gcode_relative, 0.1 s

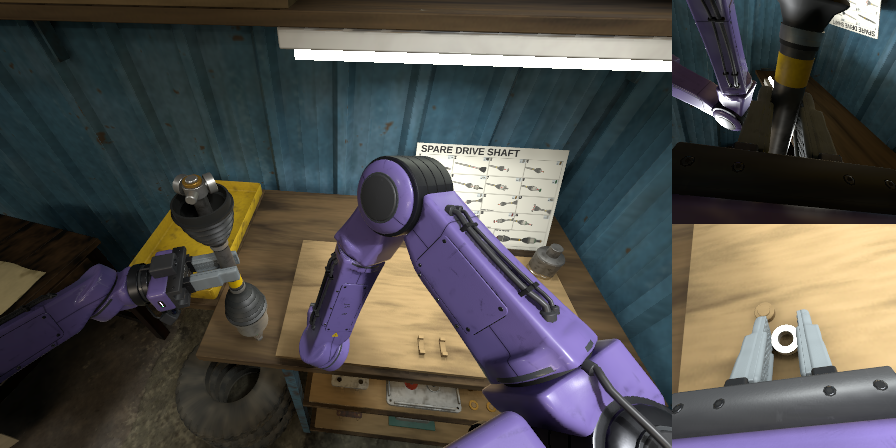R 492 -184 37, 69 -38 -62, -48 -88 0, 26. L 492 9 290, -16 -99 1, 99 -16 0, 25. Base. Head -23 45. Camera 126 -32 714, 65 -28 -71, -40 -92 0

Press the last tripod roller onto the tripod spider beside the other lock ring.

T1 G91 G1 X-4.7 Y9.5 Z10.6 A1.5 B0.2 C1.3 S0.0
T2 G91 G1 X0.0 Y0.0 Z0.0 A0.0 B0.0 C0.0 S14.5
